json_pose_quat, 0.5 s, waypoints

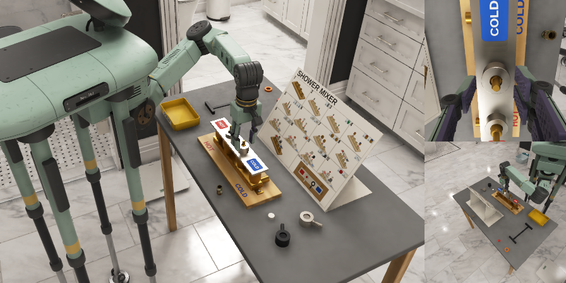R 423 -313 149, 0 0 -100, -94 35 0, 47. Base. Camera -396 -980 1022, 55 54 -64, 70 -71 0
{"arm": {"position": [0.423, -0.313, 0.149], "rotation": [0.002, 0.569, -0.822, -0.001], "gripper": 0.047}, "base": [0.000, 0.000, 0.000]}

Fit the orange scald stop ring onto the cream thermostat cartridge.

{"arm": {"position": [0.493, -0.273, 0.187], "rotation": [0.002, 0.661, -0.751, 0.001], "gripper": 0.050}}
